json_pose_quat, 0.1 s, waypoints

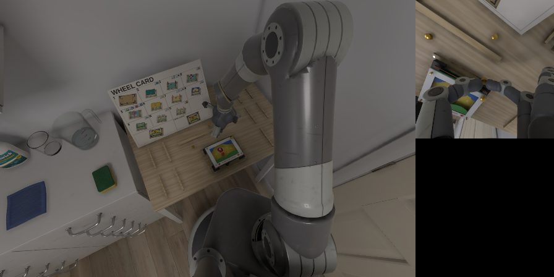R 464 279 61, 1 0 -100, 97 -23 1, 5, tips 0 -16 158, 30 117 164, 0 12 160, -30 116 164. Base. Head 20 62. Camera 1 179 860, 44 16 -88, 35 -94 0
{"arm": {"position": [0.464, 0.279, 0.061], "rotation": [0.001, 0.785, 0.619, 0.004], "gripper": 0.005, "thumb": [0.000, -0.016, 0.158], "index": [0.030, 0.117, 0.164], "middle": [0.000, 0.012, 0.160], "ring": [-0.030, 0.116, 0.164]}, "base": [0.000, 0.000, 0.000], "head": [0.354, 1.085]}

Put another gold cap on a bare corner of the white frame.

{"arm": {"position": [0.362, 0.310, 0.081], "rotation": [0.000, 0.780, 0.625, 0.001], "gripper": 0.002, "thumb": [0.000, -0.015, 0.157], "index": [0.030, 0.120, 0.161], "middle": [0.000, 0.010, 0.159]}, "head": [0.347, 1.084]}
